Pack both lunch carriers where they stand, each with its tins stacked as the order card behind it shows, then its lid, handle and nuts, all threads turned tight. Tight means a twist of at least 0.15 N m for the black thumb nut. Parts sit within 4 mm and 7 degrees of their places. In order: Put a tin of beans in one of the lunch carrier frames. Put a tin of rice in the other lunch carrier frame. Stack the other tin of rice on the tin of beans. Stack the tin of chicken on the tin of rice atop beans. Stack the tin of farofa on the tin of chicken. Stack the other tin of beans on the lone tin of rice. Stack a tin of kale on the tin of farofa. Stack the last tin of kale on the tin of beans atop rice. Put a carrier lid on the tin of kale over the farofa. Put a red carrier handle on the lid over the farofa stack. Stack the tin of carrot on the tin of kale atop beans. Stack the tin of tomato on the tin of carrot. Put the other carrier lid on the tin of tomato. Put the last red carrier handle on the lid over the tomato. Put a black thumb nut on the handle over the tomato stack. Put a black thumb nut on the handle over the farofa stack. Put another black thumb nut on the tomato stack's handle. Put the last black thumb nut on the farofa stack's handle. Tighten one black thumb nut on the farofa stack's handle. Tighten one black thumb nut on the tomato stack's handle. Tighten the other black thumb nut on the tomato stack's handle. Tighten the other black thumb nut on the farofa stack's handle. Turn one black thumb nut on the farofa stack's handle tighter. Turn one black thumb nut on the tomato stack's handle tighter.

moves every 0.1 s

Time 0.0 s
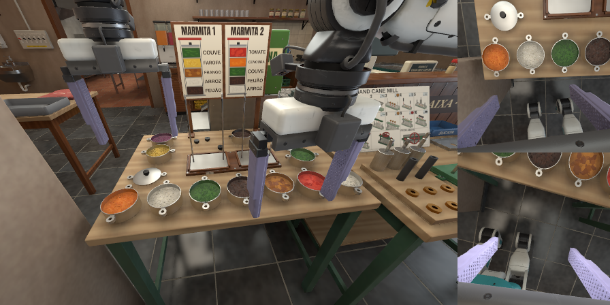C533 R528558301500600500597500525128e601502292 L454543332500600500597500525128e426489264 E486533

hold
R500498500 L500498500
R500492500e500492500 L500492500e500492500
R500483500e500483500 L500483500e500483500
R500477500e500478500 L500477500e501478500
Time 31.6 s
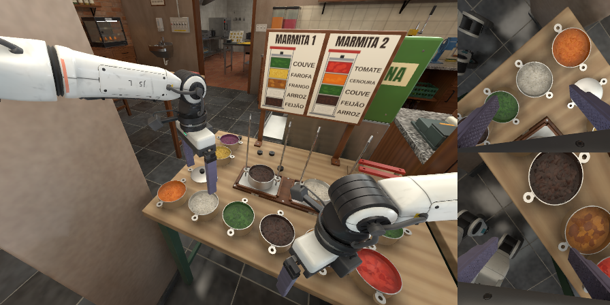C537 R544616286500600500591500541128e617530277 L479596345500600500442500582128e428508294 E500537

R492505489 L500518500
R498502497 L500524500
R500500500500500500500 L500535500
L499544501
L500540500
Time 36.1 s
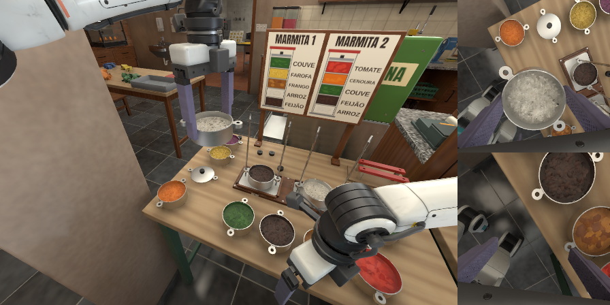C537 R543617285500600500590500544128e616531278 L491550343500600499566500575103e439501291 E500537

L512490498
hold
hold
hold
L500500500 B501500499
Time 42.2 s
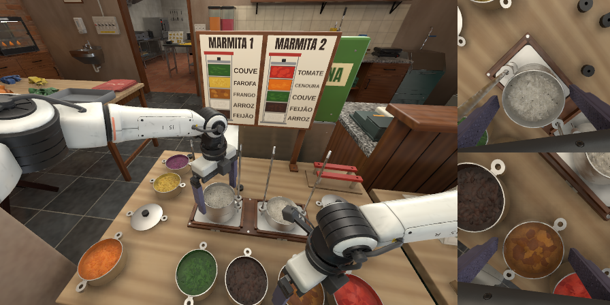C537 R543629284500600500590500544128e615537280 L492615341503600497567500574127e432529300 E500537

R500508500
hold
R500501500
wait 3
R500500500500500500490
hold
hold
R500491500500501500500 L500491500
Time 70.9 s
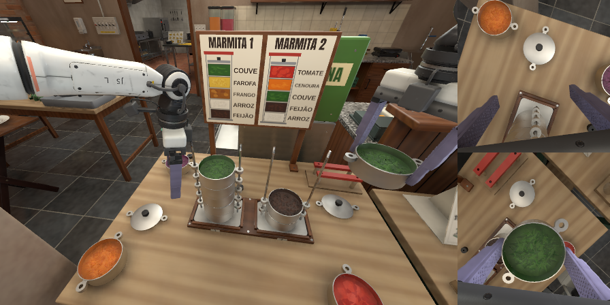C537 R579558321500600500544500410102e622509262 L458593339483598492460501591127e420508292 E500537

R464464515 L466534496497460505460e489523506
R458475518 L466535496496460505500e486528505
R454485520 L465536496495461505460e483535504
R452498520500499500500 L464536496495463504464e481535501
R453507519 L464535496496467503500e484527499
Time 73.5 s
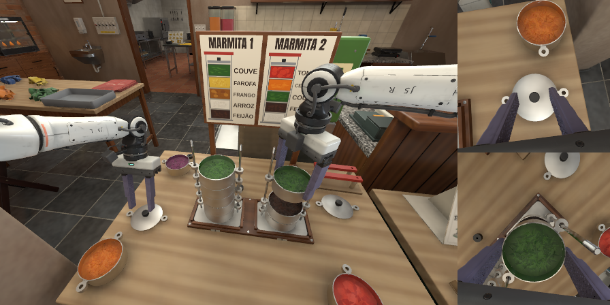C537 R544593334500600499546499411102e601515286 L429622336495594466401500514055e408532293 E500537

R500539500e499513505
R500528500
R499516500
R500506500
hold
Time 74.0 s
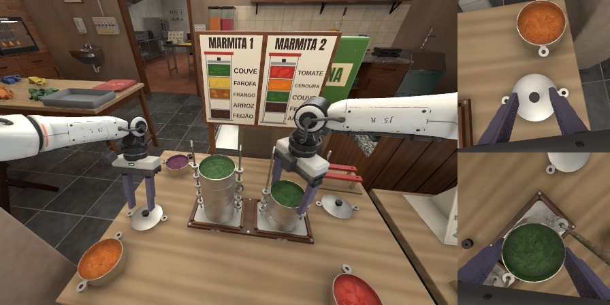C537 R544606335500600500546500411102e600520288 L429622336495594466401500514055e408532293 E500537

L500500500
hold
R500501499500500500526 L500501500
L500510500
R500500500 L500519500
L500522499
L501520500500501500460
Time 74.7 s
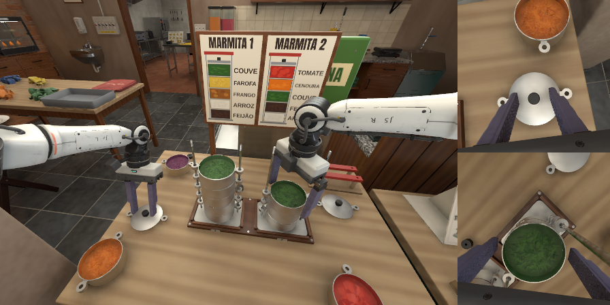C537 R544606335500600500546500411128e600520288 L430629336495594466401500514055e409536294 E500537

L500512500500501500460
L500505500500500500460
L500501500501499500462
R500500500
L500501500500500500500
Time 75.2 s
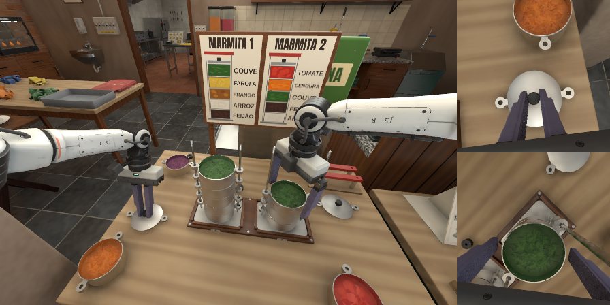C537 R544606335500600500546500411128e600520288 L430631336495594466401500514020e409537294 E500537

hold
hold
L500501500500500500490
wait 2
R500491500 L499492500500502500500
R500479500 L499482500500504500500
R500464500 L499468501500512500500
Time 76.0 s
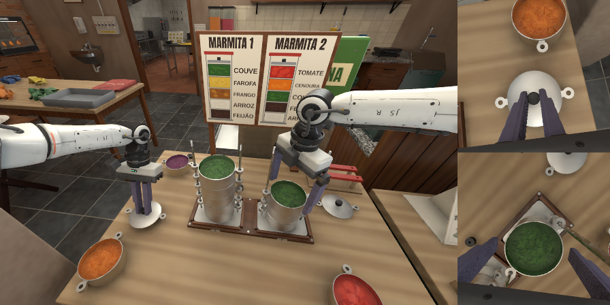C537 R544600334500600500546500411128e601518287 L429626336493594466402500519020e409535294 E500537

R500453500 L500457500499521500500
R500447500 L500450501500528500500
R500445499500500500460e496476492 L500448501500533500500
R500445499500500500460e494475492 L501448502499536500500
R501446499500501499460 L502449502499537501500
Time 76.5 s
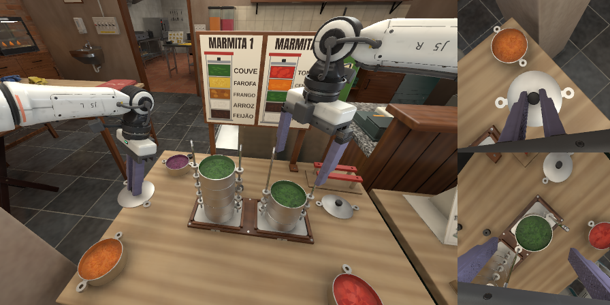C537 R544570334500600500545500411128e600507283 L430599337476594476429500571020e408520291 E500537

R507451497500503499500 L504451503499538501500
R515458492500506500460 L506453503499539500500e500472489
R527471486500508500460 L509455503499539500500e500473488
R538483480500508500460 L511456504500538500500
R544496477500509500460 L515458505500538500500
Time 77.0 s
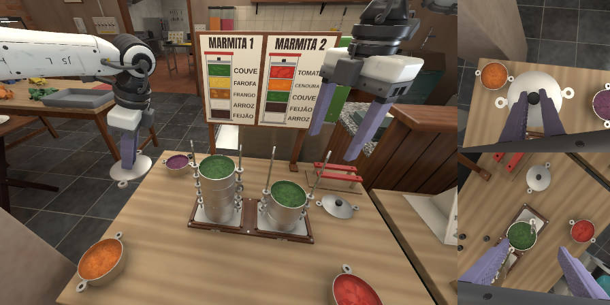C537 R558553327500600501534501406088e606501275 L434573339465594499495499600020e407505285 E500537

R547504475499511500460 L518459505499539500500
R548510474499511500464e535514468 L522461504499539500500
R548513475499511500500e533516466 L526464504500539500500
R547516475500512499500 L532468504500539500500
R546517475500513499500 L538471504499539500500
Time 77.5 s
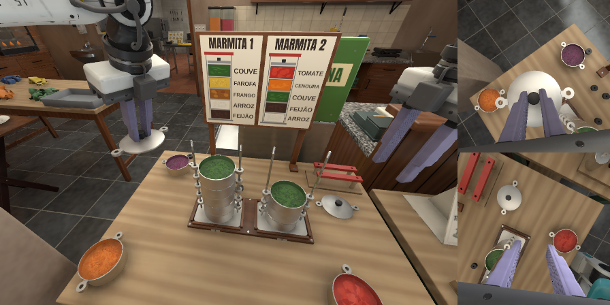C537 R584560314500600501512501401046e626510256 L449554341474594522565500576020e407497280 E500537

R546518476499513499500 L544478504499539500500
R546519476499513500500 L549484503500539500500e512495502
R546519476499514500500 L552492502500538500500e515497505
R546519475500514499500 L554498502500536499500
R546519476500514499500 L554505502500533499500
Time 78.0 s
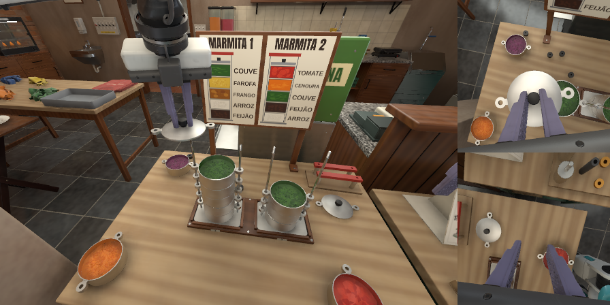C537 R609570300500600501486501401046e637528237 L476548343494594534599500516020e415496283 E500537

R545518476499514499500 L550510501500529500500
R546518476499514500500 L540511501500522500500
R546519476500514500500 L527509501500514499500
R546518475500514499500 L514505500500507499500
R546517475499514499500e497519474
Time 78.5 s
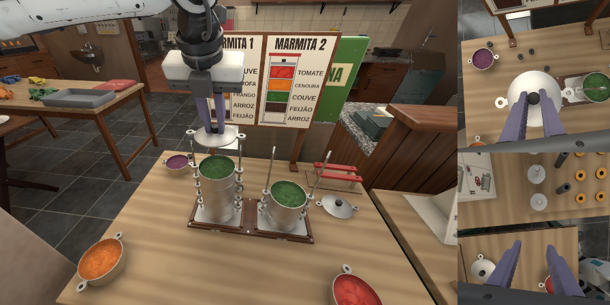C537 R634581287499600501460500408046e638545220 L492552343505594534599500486020e422500288 E500537

R546517475499514499500e497509476
R547517476500514499500e497502476
R547515476500514499500e497498478
R547513476500513499500e497493481
R548513475500513499500e497488482
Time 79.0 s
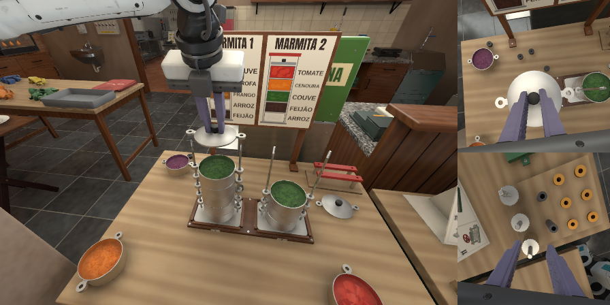C537 R660589273499600500438499422046e636546207 L492552343505594534599500486020e422500288 E500537

R548513475500512499500e498487487
R548511475500512499500e499490493
R548510476500512499500
R548509476500511499500
R548507476500510499500
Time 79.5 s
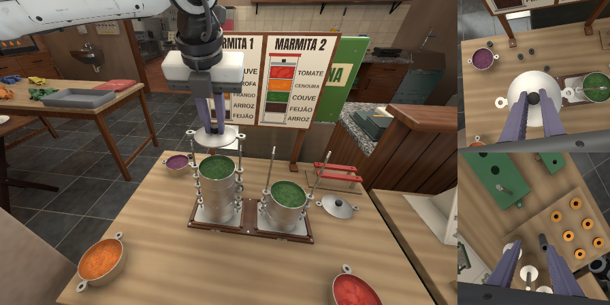C537 R687595259499600500422499438046e636541205 L492553343505594534599500486020e422500288 E500537

R549505476500509499500
R547504477500508499500
R539503481500506499500
R528501488500504498500
R515500495
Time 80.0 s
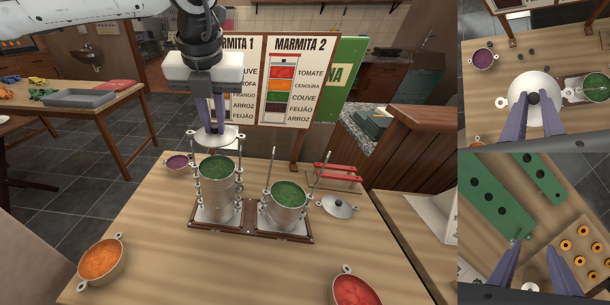C537 R707596248499600500415500448046e638538217 L492553343505594534599500486020e422500288 E500537

R505500500
hold
R500500501500500500500
hold
hold
hold
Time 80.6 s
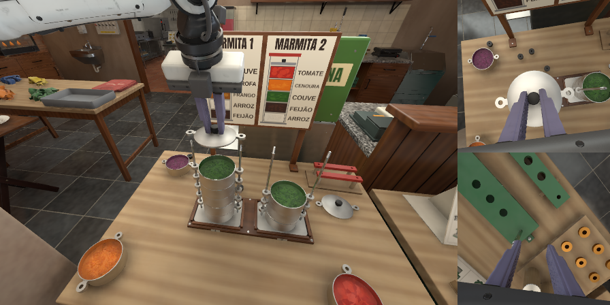C537 R707596248500600500415500448046e639538219 L492552343505594534599500486020e422500288 E500537

hold
L500507499
L500513498
L500514499
L500514499
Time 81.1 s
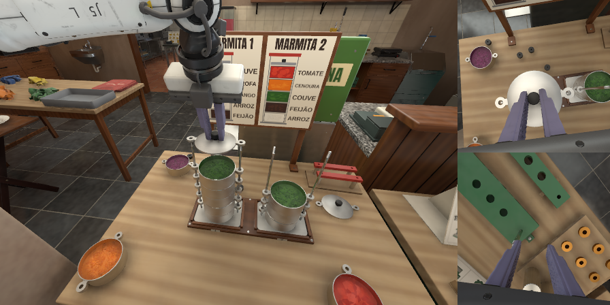C537 R707596248500600500415500448046e639538219 L492558343505594534599500486020e421501289 E500537

L500523499e497506502
L500532500
L500536500500501500500
L500535500
L500526500
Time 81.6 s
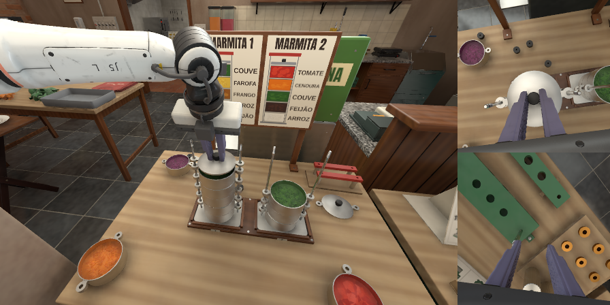C537 R707596248500600500415500448046e639538219 L492575342505594534599500485020e420507291 E500537

L499515500
L500506500
hold
L500502500
hold
R499500501 L500502500500500500535
R490498503
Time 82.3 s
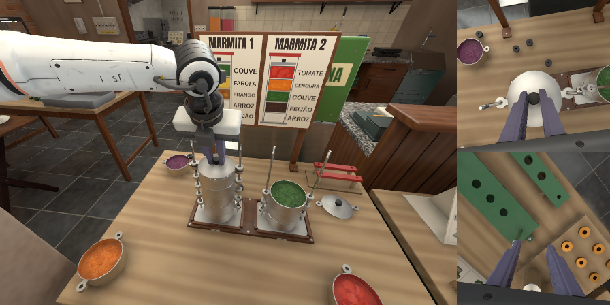C537 R707596249500600500415500448046e638538219 L492577343505594534599500485020e419509292 E500537

R478496506 L500501500
R464494511e494508465
R454493517e493509468 L500500500e501499500
R452493521e494507477 L501492500e501493498
R453493525e496504487 L501482500
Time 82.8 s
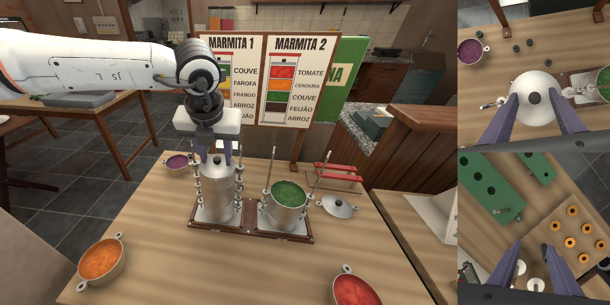C537 R688593256501600500415501447046e636541203 L492576343505594534599500485055e419508291 E500537

R453493527e498499493 L500468500500499500500
R454492528e500494498 L500459500499496500500
R453492526 L501464499496483500500
R452492524 L504475497493470500500
R450492518e501494500 L508484496492463500500
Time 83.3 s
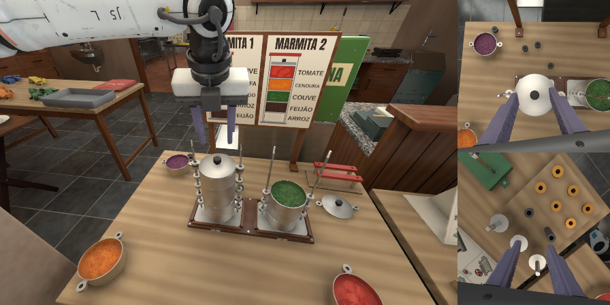C537 R662589269501600500415501448046e635540201 L493558342498596529600499510055e428500289 E500537

R448492511e500492496 L511489496493462499540
R447492503 L513493495493462497540
R447492497 L515496495494462495540
R448492492 L516498495494462495540
R448492490e494482487 L518499495495462494540
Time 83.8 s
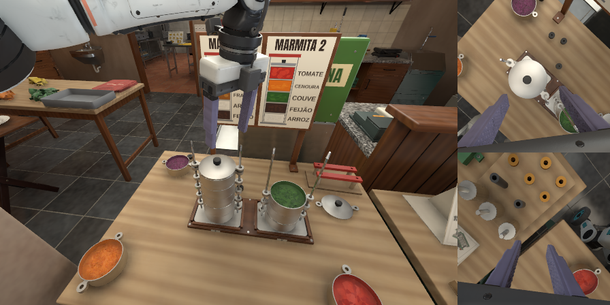C537 R633585270501600500415501448046e634538197 L500555339489599509567500574095e447500290 E500537

R448492490e495476491 L520499496496462493533
R447492490e498486498 L520499497497463493500
R447492494 L519500497498469494500
R449493498 L517500498499476495500
R458494501 L510500499500486497500
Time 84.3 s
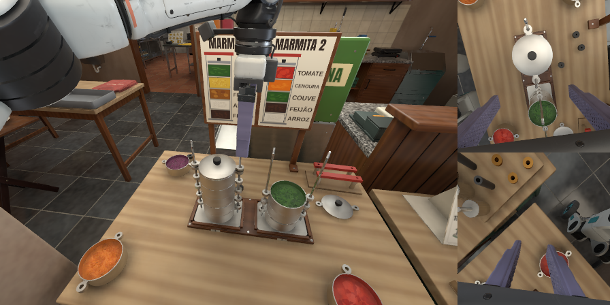C537 R605581265501600500415501448046e634532199 L511554337498600499512501599128e456502290 E500537

R469495503
R483497503
hold
hold
hold
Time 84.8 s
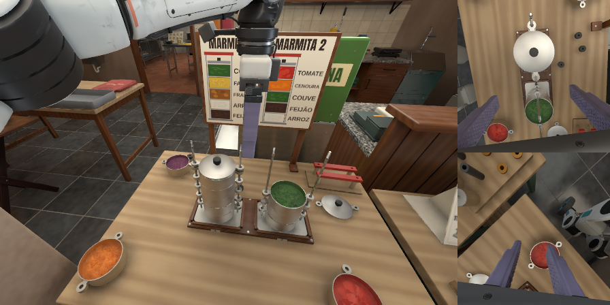C537 R597580266500600500415500448046e636532205 L511555337499600500508500600128e455502290 E500537

B500500503
B499500510
L500500500 B499500521
R499499500 B499500532
B499500542
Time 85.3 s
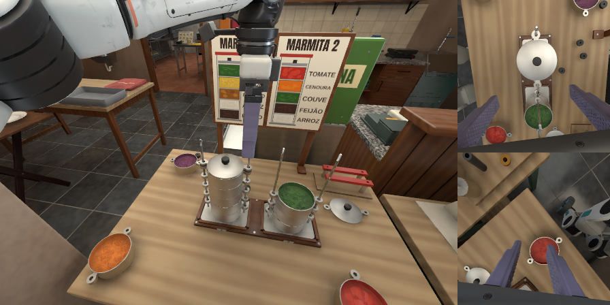C537 R597580266500600500415500448046e636532205 L511554337499600500508500600128e455502290 E500537

R499500501 L499500501 B499500551
B499500559
L499500500 B498500566
B498500571
R500500500 B498500575
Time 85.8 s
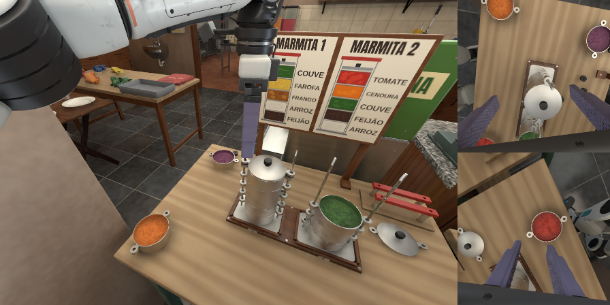C537 R596580266500600500415500448046e636532206 L511554337499600500508500600128e455502290 E500537

L499500500 B498500577
B498500578
B498499577
B498499575
L501500499500500500500 B498500571
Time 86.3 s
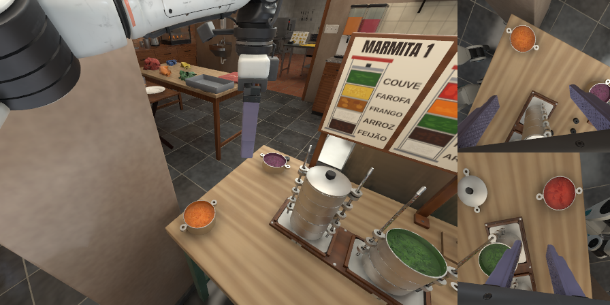C537 R596580266500600500415500448046e636532206 L511554337500600500508500600128e455502290 E500537

B499500566
L500500500 B499500559
B499500550
B499500541
B499500532
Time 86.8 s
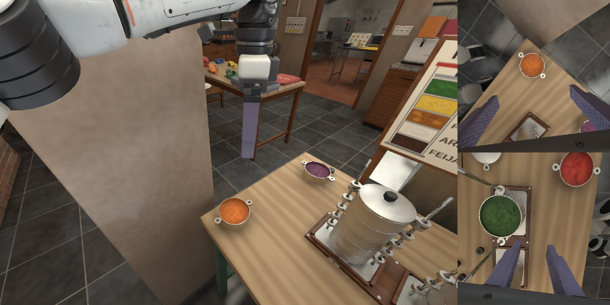C537 R596580266500600500415500448046e636532206 L511555337500600500508500600128e455502290 E500537

L501500500 B499500521
R501500499 B500500510
hold
L501500500
hold
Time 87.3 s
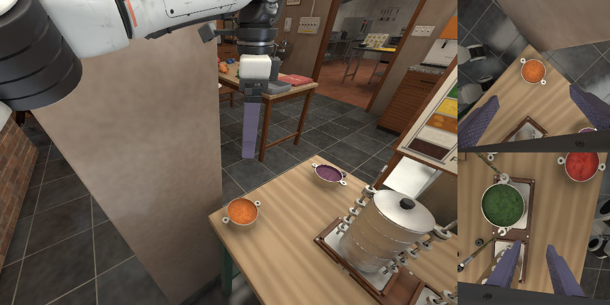C537 R597580266500600500415500448046e636532205 L511555337500600500508500600128e455502290 E500537

hold
R511500499500505500500 L500505500
R524501498500512500500 L500510500
R537502499500521500500 L500513499
R547503502500529500500 L500513499
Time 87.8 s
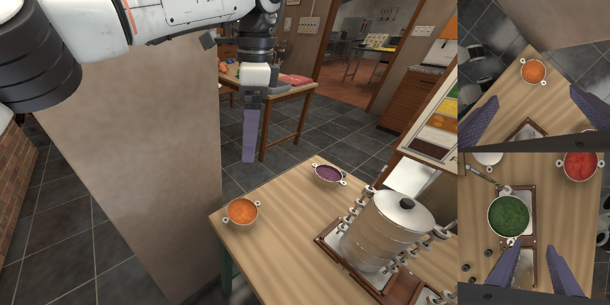C537 R606580266500600500407500464046e634530198 L512558337500600500508500600128e454503291 E500537

R552506506500535500500 L500512500
R552508510500538499500e498496495 L500512500
R550510511500540499500e501499503 L500513500
R548512512500541499500e503499508 L500513500
R546514511500541499500e503497508 L500513500
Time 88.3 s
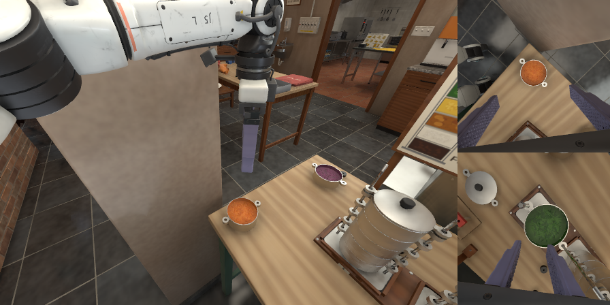C537 R634585270499600499406499534046e633528196 L512565337500600500508500600128e452505292 E500537

R544516508500540499500e503499508 L500513500
R542517504500540499500e503501508 L499513500
R541518500500541499500e502500506 L500512500
R540519495501541499500e501500503 L500512500
R539519490500541499500 L500512500
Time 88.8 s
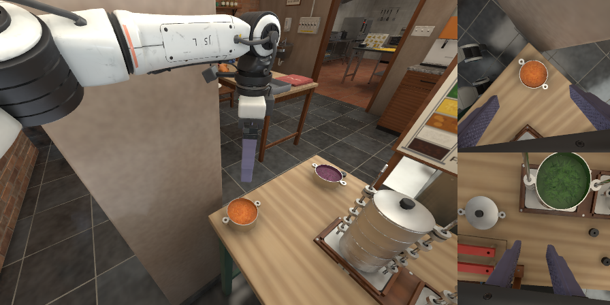C537 R657594271499600500456500590046e634528200 L511572337500600500508500600128e450508294 E500537

R538519485500541499500 L500512500
R537519481500540499500 L500514500
R538518478500540499500 L500515500
R539517477500540499500e500503500 L500518500
R541517476500540499500 L500530499
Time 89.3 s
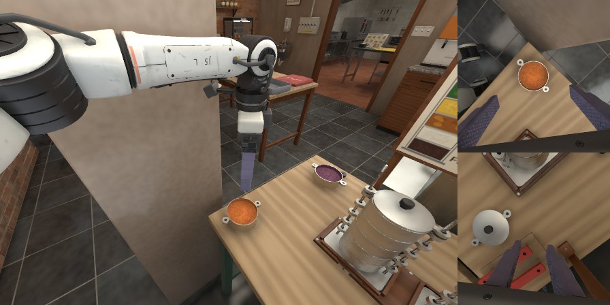C537 R678605261499600500532500595046e634528200 L511580337500600500508500600128e449511295 E500537

R543518476500539499500 L500542499
R545517478499536499500 L499549500
R545515483500531499500 L500551500
R538512488500523499500 L500552499
R527508493499515499500 L500549499
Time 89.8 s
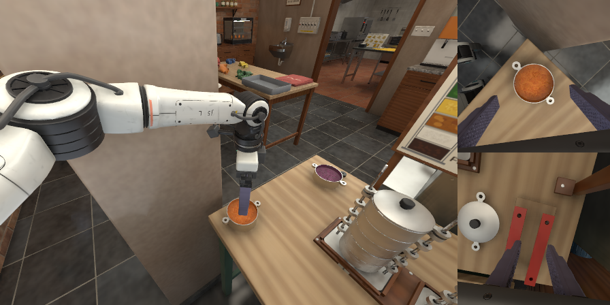C537 R701613250499600500582500558046e638533212 L511607337499600500508500600128e449524299 E500537

R514504498499507499500 L500540500
R504501500500502499500 L500529500
L500515499
Le502499500
hold
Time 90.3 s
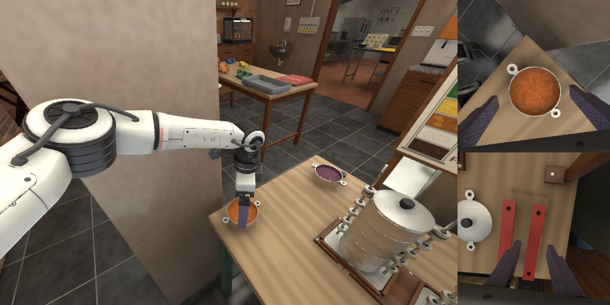C537 R705614249500600500586500552046e638535216 L511620336500600500508500600128e450530300 E500537

hold
R500510500
R500519499
R500522500 L500500501
R500519500500500500469
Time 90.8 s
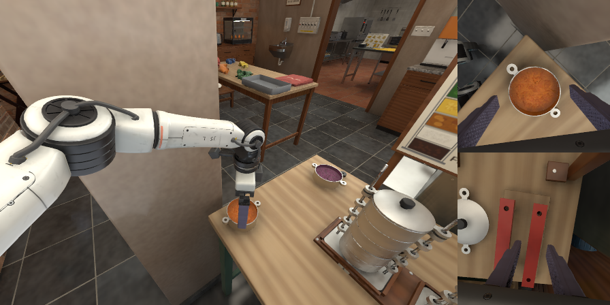C537 R705620249500600500585500552046e638536218 L511619337500600500508500600128e450530300 E500537

R500512500
R500505500
hold
R500500500
hold
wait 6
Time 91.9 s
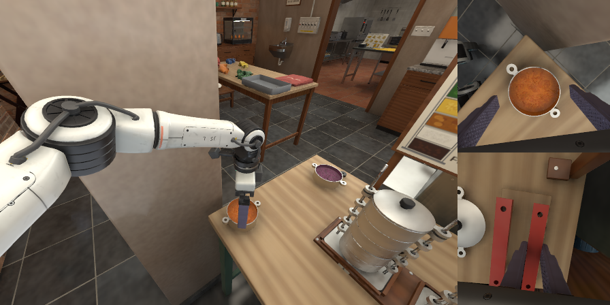C537 R705624249500600500585500552023e639537219 L511620337500600500508500600128e450530300 E500537

Re500496505
Re500494506
Re500494506
Re500494506
Re500494506
Re500494506
Re500493507
Re500493507
Re500493507
Re500493507
R500498500e499481517 Le501500500
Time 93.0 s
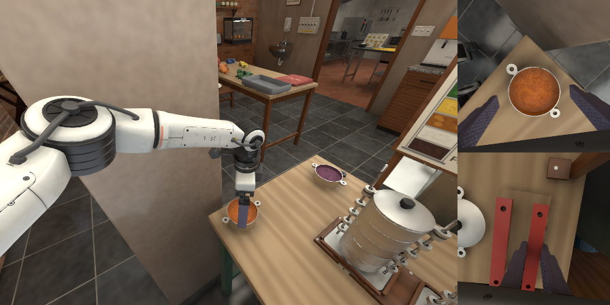C537 R705624249500600500585500552023e638536219 L511620337500600500508500600128e450530300 E500537

R500490500e499474516
R499481502e499473512
R495471506500498500500e497468506
R489466511501494501500
R477470516502488502500
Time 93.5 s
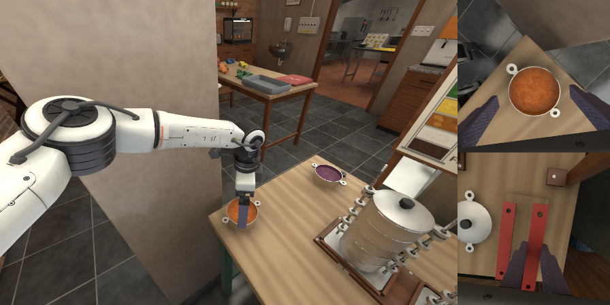C537 R703613251500600501584500555023e637524221 L511620337500600500508500600128e450530300 E500537

R466476520503482503500
R460477522503479504500
R457476523503477504500
R455476522503475504500
R455476521502474504500
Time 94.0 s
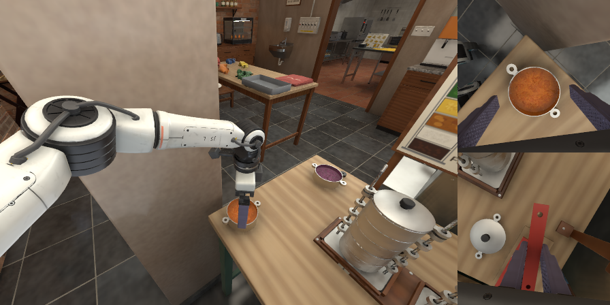C537 R681600263493600505555500583023e632507214 L511620337500600500508500600128e450530300 E500537

R456477520501473503500
R456477521501472502500
R456476522501470502500e496493496
R458476523500468502500
R460477524500466501500
